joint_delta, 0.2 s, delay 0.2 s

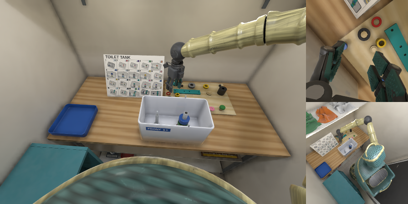R joints 117 15 53 96 117 61 17, 736 50 166, -1 0 -100, 75 -66 0, 57. Torso joints 679. Base. Camera 126 20 704, 63 17 -75, 26 -97 0

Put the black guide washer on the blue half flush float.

R436462476438468460471500 B500500500
